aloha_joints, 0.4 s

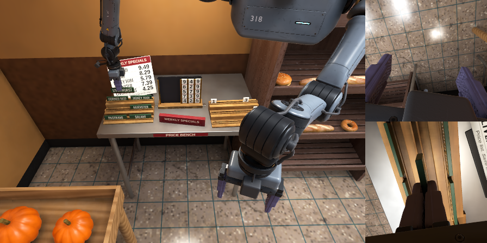R joints -39 99 -64 81 14 15 -14, 14 -720 183, 0 -1 -100, -93 -37 1, 7. L joints 38 -16 -19 75 -1 -115 26, 568 -3 391, 0 0 -100, 0 -100 0, 94. Torso joints 669. Base. Camera 851 -41 857, -69 -26 -68, -34 94 -2
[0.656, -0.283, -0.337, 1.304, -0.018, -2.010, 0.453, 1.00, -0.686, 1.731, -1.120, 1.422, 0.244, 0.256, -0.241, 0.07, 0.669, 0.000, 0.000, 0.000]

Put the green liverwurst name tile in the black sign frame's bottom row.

[0.656, -0.283, -0.337, 1.305, -0.018, -2.010, 0.453, 1.00, -0.724, 1.876, -1.338, 1.754, 0.499, 0.063, -0.255, 0.00, 0.669, 0.000, 0.000, -0.001]
